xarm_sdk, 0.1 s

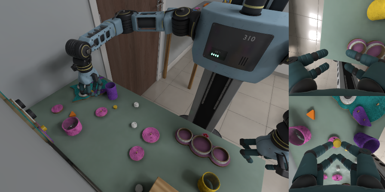R 471 -452 129, 0 1 -100, -99 -11 -1, 17, tips 19 -16 131, 19 17 131, -19 6 130, -19 -6 130. L 348 231 102, 0 0 -100, 23 -97 0, 35, tips 18 26 110, 19 -26 110, -19 -25 110, -19 26 110. Base. Camera 729 43 618, -56 -42 -72, -60 80 -1
right.set_servo_cartesian([471.1, -452.1, 128.7, -179.7, 0.4, -83.7])
right.set_gripper_position(127)
right.move_thumb(18.7, -15.6, 130.8)
right.move_index(18.6, 17.2, 130.7)
right.move_middle(-18.6, 6.3, 130.5)
right.move_ring(-18.6, -6.4, 130.4)
left.set_servo_cartesian([347.7, 231.2, 101.6, -179.9, 0.0, 13.3])
left.set_gripper_position(267)
left.move_thumb(18.4, 25.7, 110.3)
left.move_index(18.6, -25.6, 109.9)
left.move_middle(-18.6, -25.4, 110.1)
left.move_ring(-18.6, 25.6, 109.9)
base.move(0.0, 0.0, 0.0)

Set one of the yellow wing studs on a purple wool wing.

right.set_servo_cartesian([423.8, -517.1, 111.2, -180.0, 0.1, -83.7])
right.set_gripper_position(13)
right.move_thumb(18.7, -12.4, 129.7)
right.move_index(18.6, 11.9, 128.9)
right.move_middle(-18.6, 1.7, 128.6)
right.move_ring(-18.6, -1.6, 128.4)
left.set_servo_cartesian([347.7, 231.3, 101.6, -179.9, 0.0, 13.3])
left.set_gripper_position(262)
left.move_thumb(18.4, 25.4, 110.0)
left.move_index(18.6, -26.1, 109.8)
left.move_middle(-18.6, -25.7, 110.3)
left.move_ring(-18.6, 25.3, 109.6)
base.move(-0.1, 0.1, 0.0)
